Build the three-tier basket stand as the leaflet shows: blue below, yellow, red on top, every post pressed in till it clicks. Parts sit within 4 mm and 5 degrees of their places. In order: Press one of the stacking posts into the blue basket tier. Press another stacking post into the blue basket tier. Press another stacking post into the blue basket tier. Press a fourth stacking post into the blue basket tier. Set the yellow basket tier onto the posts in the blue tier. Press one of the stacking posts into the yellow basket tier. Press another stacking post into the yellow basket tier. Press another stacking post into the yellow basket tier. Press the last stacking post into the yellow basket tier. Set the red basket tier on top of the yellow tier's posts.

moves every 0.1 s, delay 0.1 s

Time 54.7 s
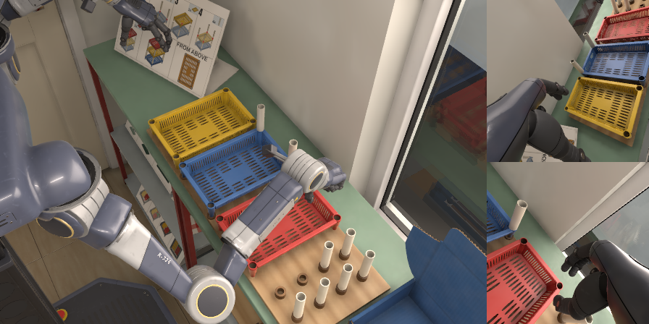C552 R545758424500600500562500578038t515520624i524573625m506573626r490540566l479539559e480731348 L435724526500600500401500515096t515512623i524395624m506394625r490460566l479461560e338702524

R511502449500502500500e487503480
R510508453500503500500e487504483
R508515459
R505520475499502500500
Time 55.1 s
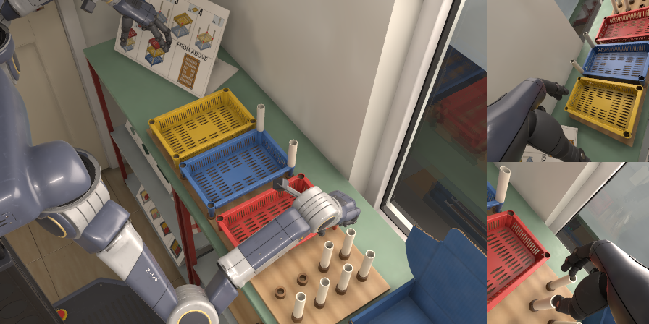C552 R550762403500600500565499576038t515520624i524573625m506573626r490540566l479539560e473733340 L435724526500600500401500515096t515512623i524395624m506394625r490460566l479461560e338702524

R502520490
R499512498
R499504500
R499499500500500500500
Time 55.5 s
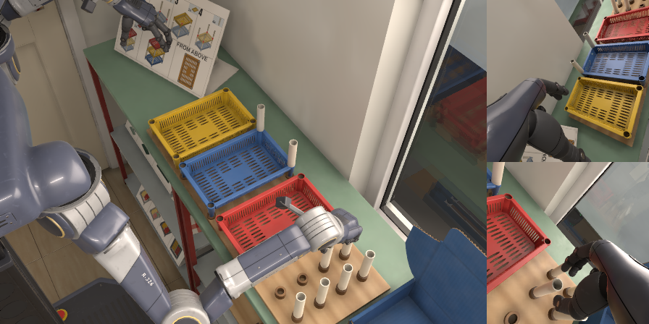C552 R551768401500600500566500575038t515520624i524573625m506573626r490540566l479539560e471735341 L435724526500600500401500515096t515512623i524395624m506394625r490460566l479461560e338702524

hold
R499500499t500504500i500495500m500495500
R499505500t500505500m500494500
R499511500t500505500i500495500m500494500
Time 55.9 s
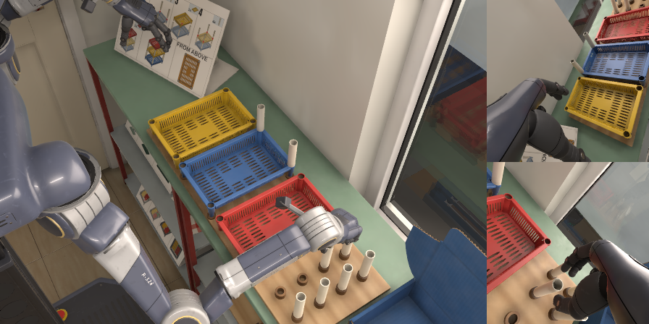C552 R550769401500600500566500575032t515523624i524569626m506570626r490540566l479539560e471736341 L435724526500600500401500515096t515512623i524395624m506394625r490460566l479461560e338702524

R498517500t500504500i500494500m500494500
R498521500t500504500i500495500m500494500
R498519500t500504500i500494500m500494500
R498514500t500504500i500494500m500494500
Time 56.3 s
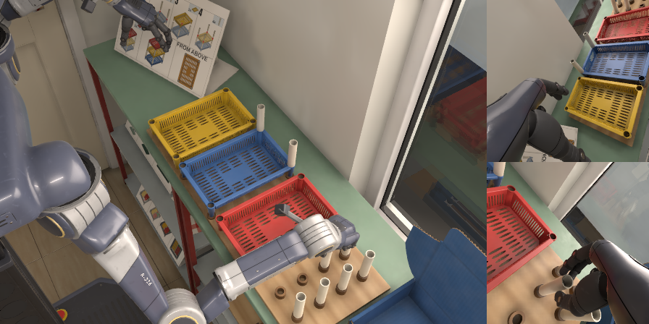C552 R550777401500600500566500575020t515527624i524563626m506562626r490540566l479539560e469739342 L435724526500600500401500515096t515512623i524395624m506394625r490460566l479461560e338702524

R498508500t500504500i500494500m500494500
R499502499t499500500i500496500m500494500
R499500499t500508498i499496499m500497498r500500499l500500499
R499499499t501518495i498494497m500494496r500500497l501500497
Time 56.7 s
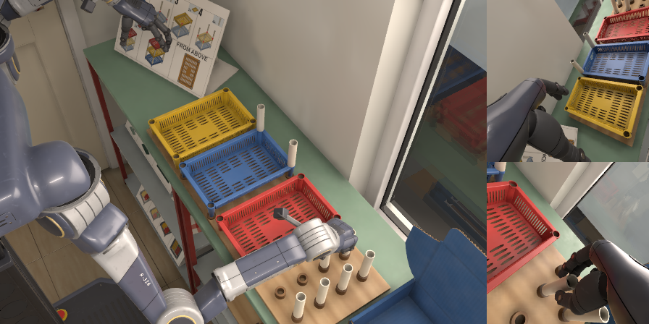C552 R550778401500600500566500575016t515527625i524559626m506558626r490540566l479539560e468739343 L435724526500600500401500515096t515512623i524395624m506394625r490460566l479461560e338702524

R499491499500499500500t502526491i498491496m499492494
R499479500500498500500t502517495i499493497m500494497r500500497e508491495
R498464501500497500500t502515495r500500497l501500497e512486493
R494456503500495500500t501514496m500493497e514484493
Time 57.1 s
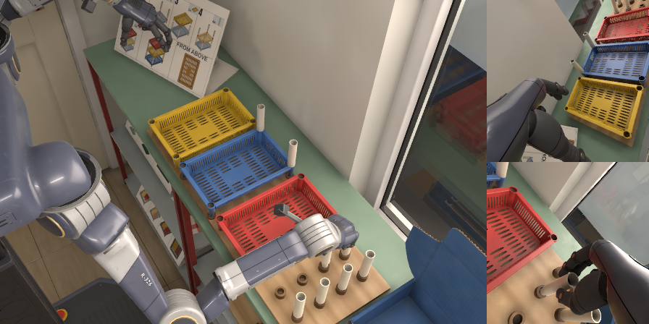C552 R550770402500600499564500577014t515531624i524560626m506559625r490540562l479539556e470736341 L435724526500600500401500515096t515512623i524395624m506394625r490460566l479461560e338702524

R483459512501494500500t501514496i498491497r500500497
R472469521501493500500t501516495i498490497m499492496r500500497l500500498
R464483528500493500500t502515495i498491497l500500498
R459494532499494501500t502518494i498490496m500491496r500501498l500501498
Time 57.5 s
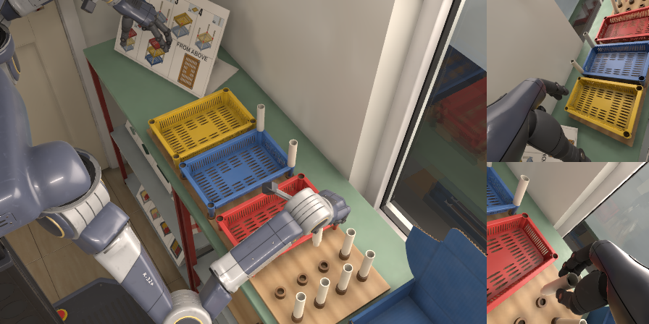C552 R539757410501600500556500583014t515530624i524560626m506559625r491540559l479539553e472735340 L435724526500600500401500515096t515512623i524395624m506394625r490460566l479461560e338702524

R458499533500495501500t502520493i498489496r500501498e495508507
R458500532500495500500t502521493m500490496l500501499e495508507
R458500531500495500500r499501499l500501499e496508510
R458499532500494501500e498507512
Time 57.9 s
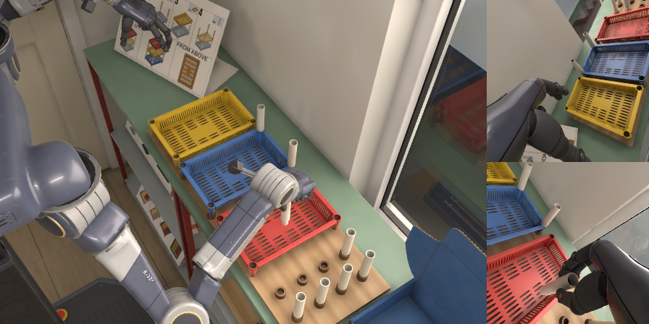C552 R521757424500600499549500587014t515531624i524560625m507559625r490541557l479540552e469739344 L435724526500600500401500515096t515512623i524395624m506394625r490460566l479461560e338702524

R458499532501494501500e500506513
R458500532501495500500t502517494i498490496m499492496r500501499l500501499e501506514
R458500532500495500500t502514496i498492497m499493497
R458500532500495500500r500502499
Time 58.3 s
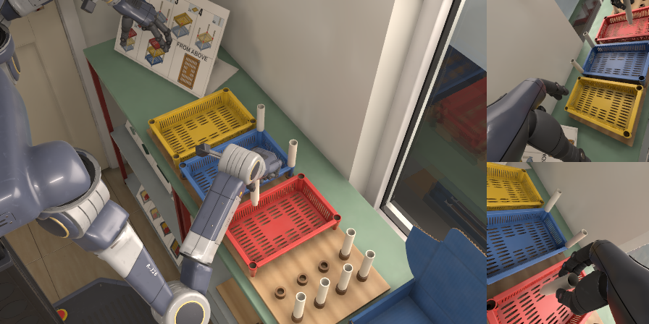C552 R503757439500600500542500591014t516530624i524560625m506559625r490542556l478541551e470741350 L435724526500600500401500515096t515512623i524395624m506394625r490460566l479461560e338702524

R458500532500495500500
R458500531500494500500t501514496
R459500531500494500500m500494497e508498523
R459500531501495500500e509497526
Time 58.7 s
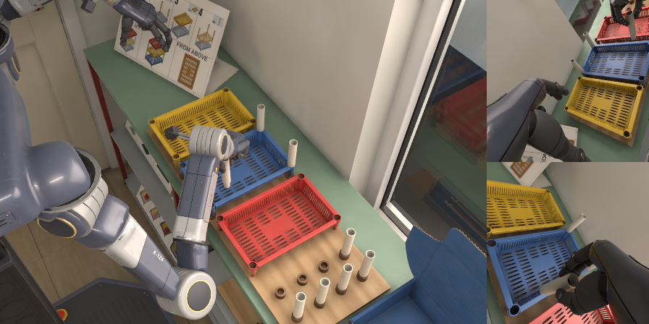C552 R485757453500600499534501594014t516530624i523560625m506558625r490543556l478542551e472742360 L435724526500600500401500515096t515512623i524395624m506394625r490460566l479461560e338702524

R458500531501495500500e509497529
R458500531500495500500
R459499531500495500500
R462500530501495501500
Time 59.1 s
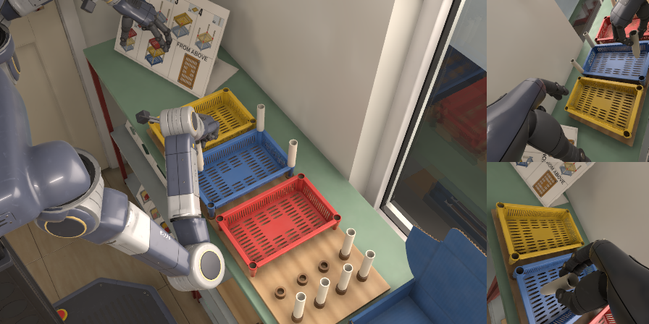C552 R467757468500600499527501596014t516530624i523560625m506559625r490543556l478542551e476740374 L435724526500600500401500515096t515512623i524395624m506394625r490460566l479461560e338702524

R471505522501496501500
R482509512501497500500
R491509504
R497506500
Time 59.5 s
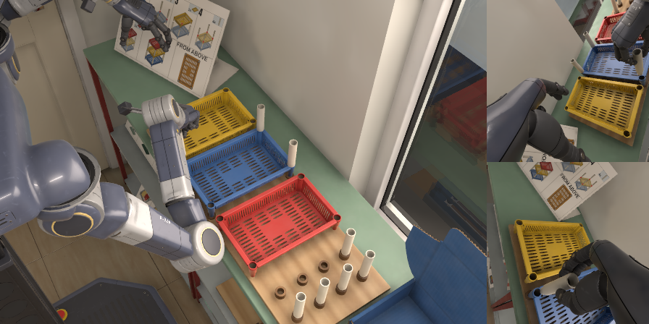C552 R458760475500600500523500597014t516530624i523560625m506559625r490543556l478542551e475741381 L435725526500600500401500515096t515512623i524395624m506394625r490460566l479461560e338702524

R500503499
R501503499
hold
hold
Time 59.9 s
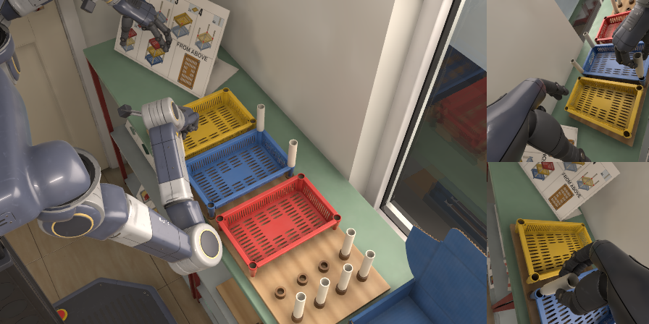C552 R458762475500600500523500597014t516530624i523560625m506559625r490543556l478542551e474741380 L435724526500600500401500515096t515512623i524395624m506394625r490460566l479461560e338702524

hold
hold
R499501497
R499504497
R499505497e500500497
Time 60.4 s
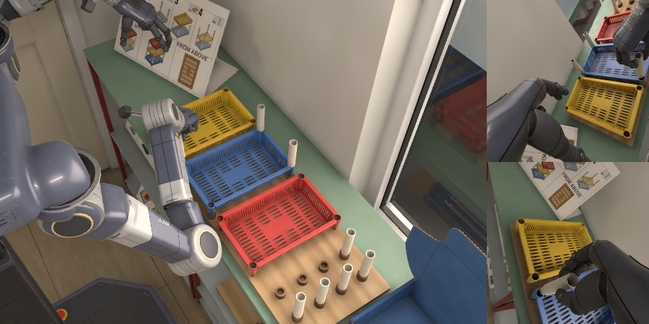C552 R458763475500600500523500597014t516530624i523560625m506559625r490543556l478542551e473742380 L435724526500600500401500515096t515512623i524395624m506394625r490460566l479461560e338702524

R498505497
R499505497
R501505498
R502504500t500515496m500494498
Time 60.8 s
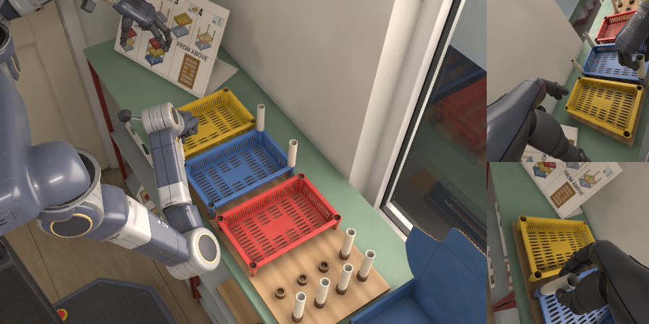C552 R457765474500600500523500597014t516530624i523560625m506559625r490543556l478542551e473742378 L435724526500600500401500515096t515512623i524395624m506394625r490460566l479461560e338702524

R502504500
R501505499
R500505499
R499505499
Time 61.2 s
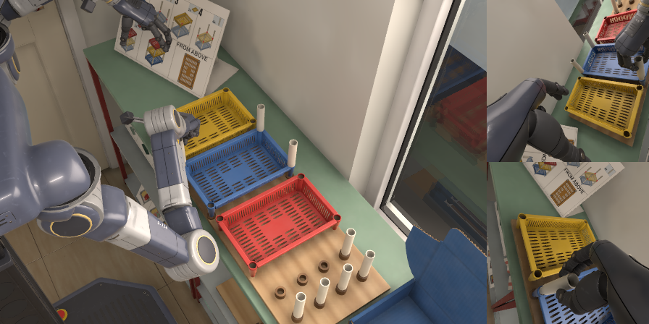C552 R458767475500600500523500597014t515530624i523560625m506559626r490543556l478542551e472743378 L435725526500600500401500515096t515512623i524395624m506394625r490460566l479461560e338702524

R500505499
R501505499
R501505499
R500505499
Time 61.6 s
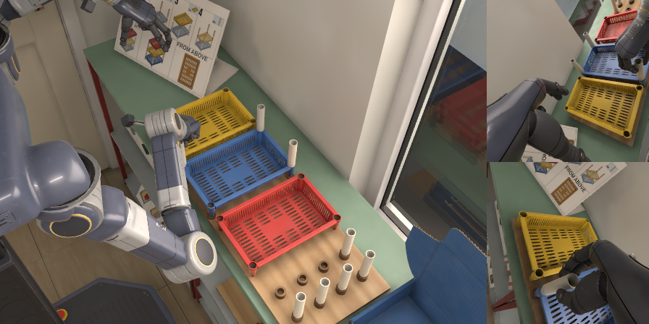C552 R458770475500600500523500597014t515530624i523560625m506559626r490543556l478542551e471744377 L435724526500600500401500515096t515512623i524395624m506394625r490460566l479461560e338702524

R500505499
R500505499
R500505499
R500506498t501516494i499491497m499492496
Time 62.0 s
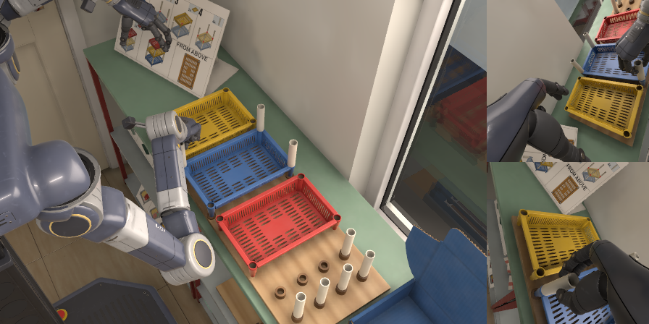C552 R458771475500600501523500597014t515530624i523560625m506559626r490543556l478542551e470744376 L435724526500600500401500515096t515512623i524395624m506394625r490460566l479461560e338702524

R500508498t502519494i499490497m499491496
R500510499t502521493i498489497
R500500499500500500500i498489496m500491496
Rm500491495
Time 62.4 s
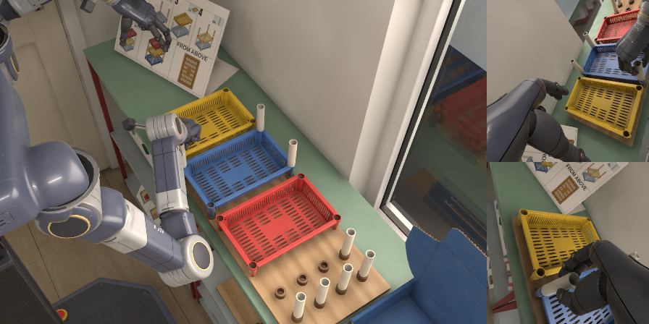C552 R458772475500600501523499597013t515531624i524560625m505558625r490543556l478542551e470745376 L435724526500600500401500515096t515512623i524395624m506394625r490460566l479461560e338702524

Rm500490495
hold
hold
hold
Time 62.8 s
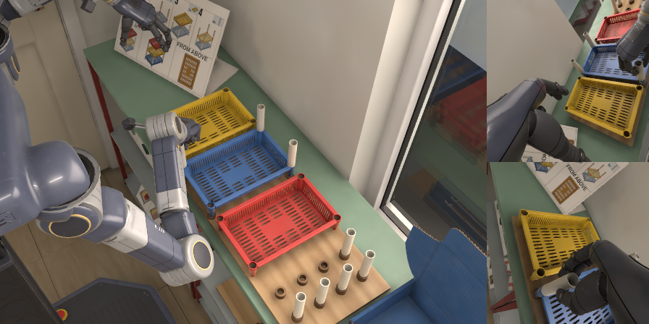C552 R458772475500600501523499597013t515530624i524560625m506558625r490543556l478542551e470745376 L435724526500600500401500515096t515512623i524395624m506394625r490460566l479461560e338702524

R500499498499500500500t502519494i498491497m500492496
Rt501509498i499496499m500496499
R500499499t500499500i500501500m500500499
R500498499t500498500i500502500m500502500
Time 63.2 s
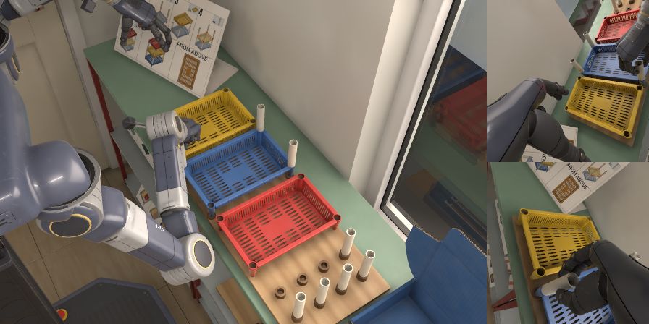C552 R458771475500600500523500597015t515530624i524560625m506559625r490543556l478542551e470744377 L435725526500600500401500515096t515512623i524395624m506394625r490460566l479461560e338702524

R500496499500501500500t500497500i500503500m500503500
R500492499t500497500i500504500m500504500
R499481498500502500500t500491500i500510500m500512500r500499502l500499501
R502472497500503500500i500510500m500512500r500498506l500498505
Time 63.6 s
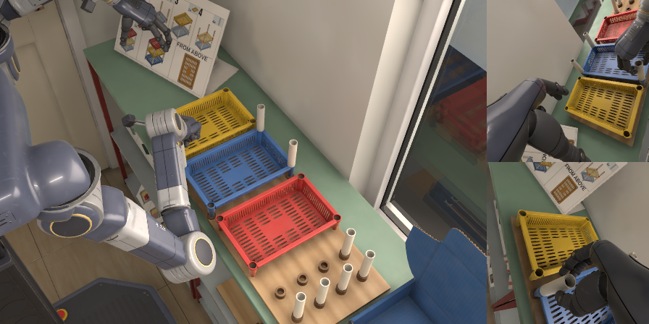C552 R458767475500600500525500597025t515525624i525566625m506564625r490543556l478541551e471743378 L435724526500600500401500515096t515512623i524395624m506394625r490460566l479461560e338702524

R514471490500504500500t500495500r500499505l500499504
R529475481500505500500i499503500r500499503l501498504
R539485474500506500500r500500502l501499504e506497477
R544495471500506500500r500500502l501499504e502499471
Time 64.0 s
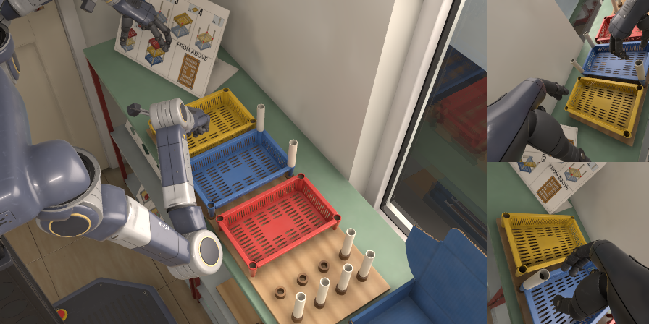C552 R469757468500600500532500595038t515520624i524573625m506573625r490541561l479539556e475741374 L435724526500600500401500515096t515512623i524395624m506394625r490460566l479461560e338702524

R545500471500505500500r500500502e499500471
R545500472500505500500r500500502
R545499472500505499500r500500502l500500501
R545499471500505500500r500500502
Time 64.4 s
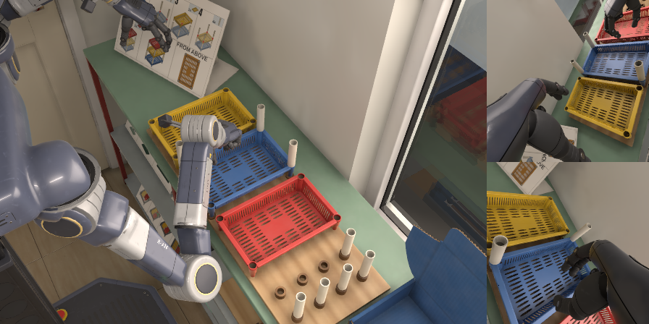C552 R489757456500600500539500592038t515520624i524573625m506573625r490541564l479539559e473741362 L435724526500600500401500515096t515512623i524395624m506394625r490460566l479461560e338702524

R545500471500505500500
R545500471500505500500r500499501e503494483
R545499471500505500500e505492484
R545499472500505499500e505492487
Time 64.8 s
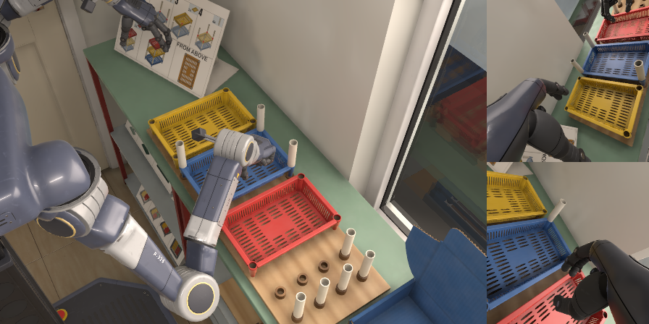C552 R509757444499600500546500589038t515520624i524573625m506573625r490540566l479539560e474740354 L435724526500600500401500515096t515512623i524395624m506394625r490460566l479461560e338702524

R545500472500505499500e505492489
R544500471500505500500e506491491
R545500471500505500500e507490492
R545500472500505500500e509489494
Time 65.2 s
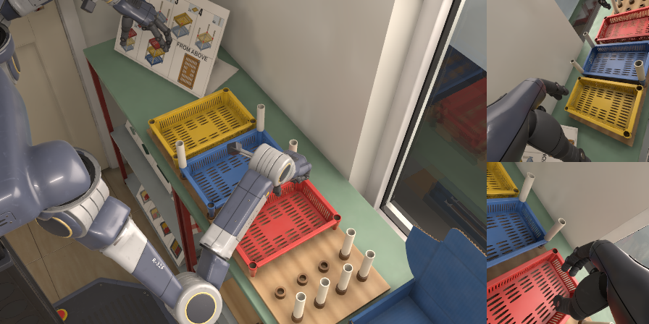C552 R529757431500600500552500585038t515520624i524573625m506573625r490540566l479539560e476736350 L435724526500600500401500515096t515512623i524395624m506394625r490460566l479461560e338702524

R544501472500506499500e510489495
R544501472500506499500
R545500471500505500500
R544502472500505500500
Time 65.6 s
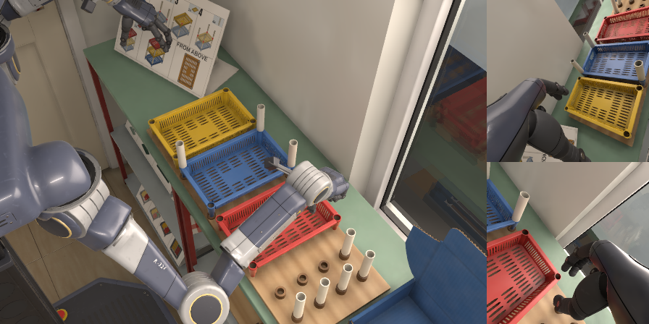C552 R549758419499600500559500581038t515520624i524573625m506573625r490540566l479539560e481730348 L435724526500600500401500515096t515512623i524395624m506394625r490460566l479461560e338702524

R540508474500505499500
R535515478500505499500
R521519486500505499500
R507520494
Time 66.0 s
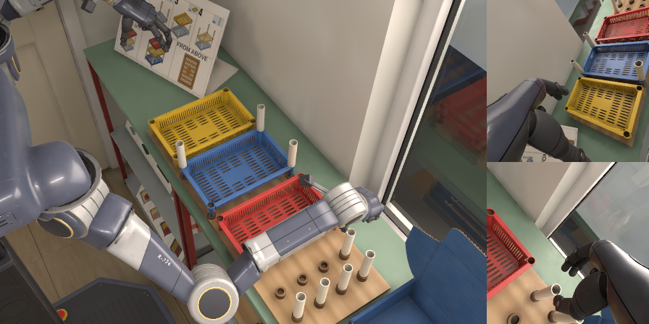C552 R564764410499600500565500576038t515520624i524573625m506573625r490540566l479539560e484727350 L435724526500600500401500515096t515512623i524395624m506394625r490460566l479461560e338702524

R500512498500502499500
R499504500
Re502497499
hold
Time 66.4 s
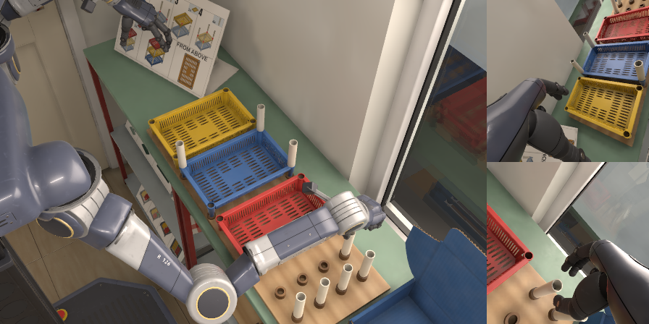C552 R565767410500600500566500575038t515520624i524573625m506573625r490540566l479539560e483728350 L435724526500600500401500515096t515512623i524395624m506394625r490460566l479461560e338702524

R499499499
hold
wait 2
R498499500
hold
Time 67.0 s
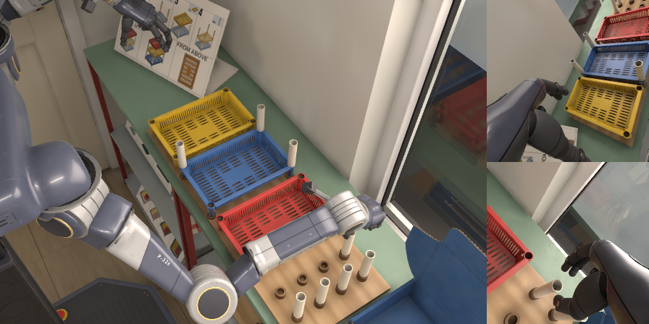C552 R565767410500600500566500575038t515520624i524573625m506573625r490540566l479539560e483728350 L435724526500600500401500515096t515512623i524395624m506394625r490460566l479461560e338702524

hold
hold
R499505500t500504500i500495500m500495500
R499512500
R498519499t500504500i500495500m500495500
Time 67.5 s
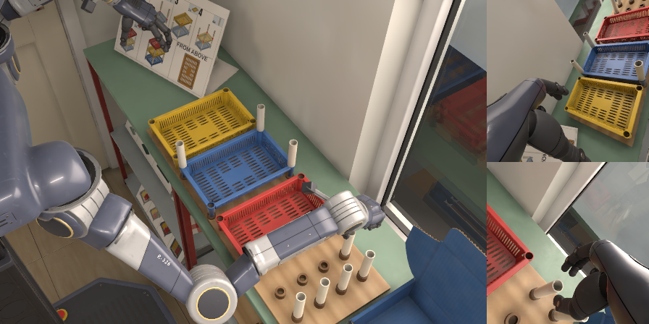C552 R564769410500600500566500575034t515522624i524571625m506571625r490540566l479539560e483729350 L435724526500600500401500515096t515512623i524395624m506394625r490460566l479461560e338702524

R498522499t500504500i500495500m500495500
R498520499i500495500m500495500
R499514500t500503500i500495500m500495500
R499508500t500504500i500495500m500495500
